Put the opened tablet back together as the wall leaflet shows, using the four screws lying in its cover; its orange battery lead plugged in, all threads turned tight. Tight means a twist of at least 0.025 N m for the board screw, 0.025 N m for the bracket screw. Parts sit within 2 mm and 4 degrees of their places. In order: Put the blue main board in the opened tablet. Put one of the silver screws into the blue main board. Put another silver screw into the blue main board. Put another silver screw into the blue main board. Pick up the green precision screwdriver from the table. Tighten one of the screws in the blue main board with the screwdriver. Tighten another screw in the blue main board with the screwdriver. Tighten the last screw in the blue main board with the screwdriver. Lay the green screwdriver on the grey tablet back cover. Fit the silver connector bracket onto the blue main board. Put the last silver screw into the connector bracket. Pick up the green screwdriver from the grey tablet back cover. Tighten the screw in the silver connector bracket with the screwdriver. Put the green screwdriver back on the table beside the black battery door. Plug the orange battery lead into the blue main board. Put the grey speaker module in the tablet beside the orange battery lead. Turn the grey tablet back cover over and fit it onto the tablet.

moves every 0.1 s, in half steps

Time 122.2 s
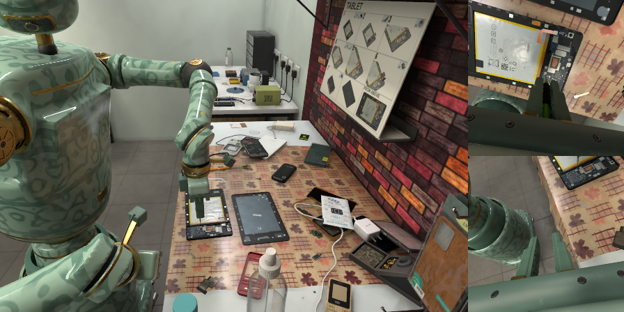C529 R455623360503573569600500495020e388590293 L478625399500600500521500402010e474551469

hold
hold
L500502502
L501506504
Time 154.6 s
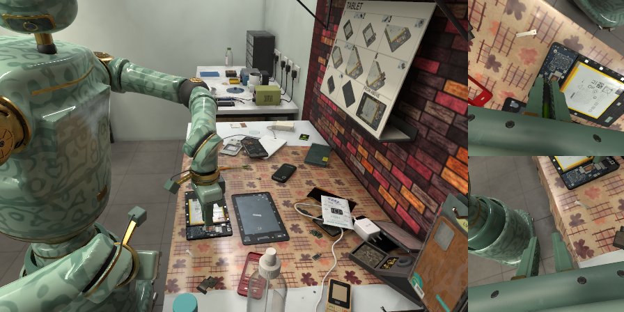C529 R455623360503573569600500495020e388590293 L484626392500600499473501596010e472564464

L499514504502618502500
L499514504504618501500
L499514504502618502500
L501514504502618502500
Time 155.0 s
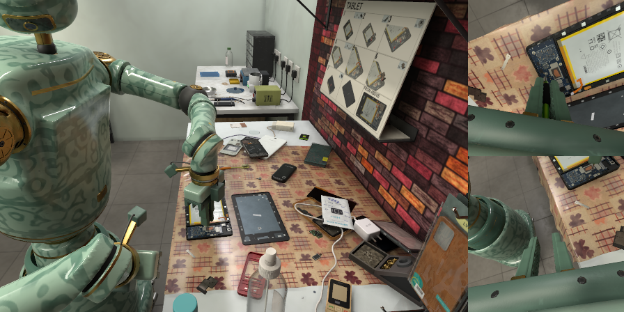C529 R455623360503573569600500495020e388590293 L484626392500600500555500583010e471569464

L501514504502618502500
L499514504502618502500
L499514504502608502500
L499514504502572502500
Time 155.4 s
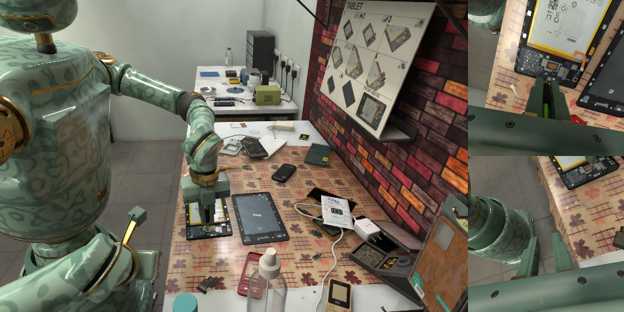C529 R455623360503573569600500495020e388590293 L484626392500600499599500516010e470574464

hold
hold
hold
L498504502
L498494502502492500500
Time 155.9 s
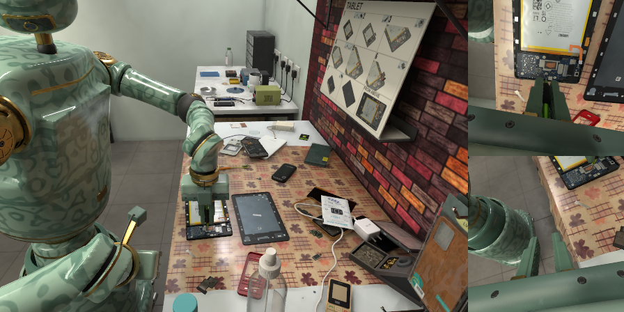C529 R455623360503573569600500495020e388590293 L484626392500600499600500504010e469575464

L500494502500454500500
L500494502500410500500
L500498500500386500500
L500498500498384498500
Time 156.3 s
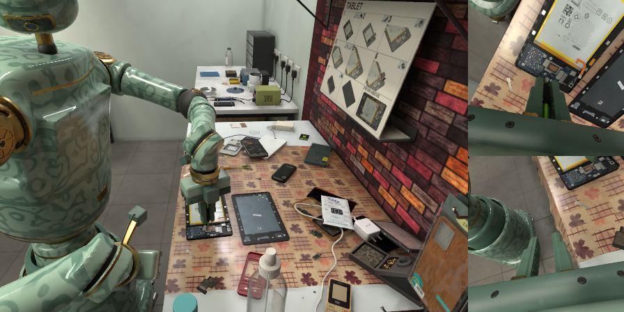C529 R455623360503573569600500495020e388590293 L484625393500600500584500555010e470571464

L500498500498382498500
L498498500498382498500
L498500500500382500500
L500498500500382500500
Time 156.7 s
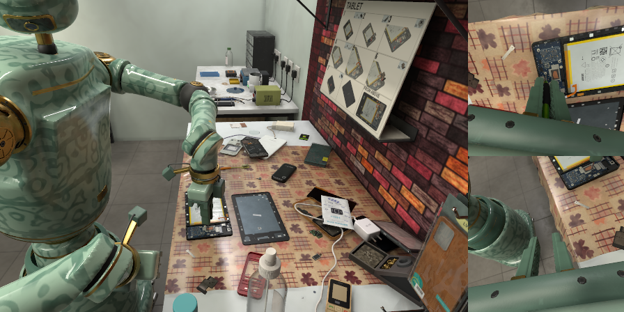C529 R455623360503573569600500495020e388590293 L484625393500600500513500599010e472565464

L500498500498382500500
L500498500498382498500
L500500502500382498500
L500500500500380500500
